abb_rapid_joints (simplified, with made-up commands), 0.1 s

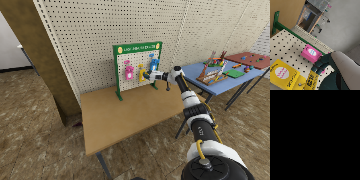R joints 42 55 58 117 -60 -154, 633 -553 1064, 99 -12 -9, 12 99 0, 43, tips 15 15 124, 23 73 125, 6 74 125, -10 43 56, -22 42 51. Torso joints 324. Base. Head -34 34. Camera 90 -56 1438, 66 -46 -60, -56 -83 3
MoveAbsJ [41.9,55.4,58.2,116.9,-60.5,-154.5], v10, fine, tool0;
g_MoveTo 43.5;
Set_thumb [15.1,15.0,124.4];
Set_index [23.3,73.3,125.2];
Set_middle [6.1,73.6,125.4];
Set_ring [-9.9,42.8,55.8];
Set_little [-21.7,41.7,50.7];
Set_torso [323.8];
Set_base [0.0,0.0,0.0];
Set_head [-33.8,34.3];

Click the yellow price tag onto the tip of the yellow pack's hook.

MoveAbsJ [42.8,54.8,57.4,116.1,-60.9,-154.6], v40, fine, tool0;
g_MoveTo 29.0;
Set_thumb [16.0,27.8,123.3];
Set_index [22.7,66.6,124.2];
Set_middle [5.7,67.3,123.3];
Set_ring [-10.0,43.1,55.7];
Set_little [-21.4,41.7,50.7];
Set_base [0.1,0.0,0.0];
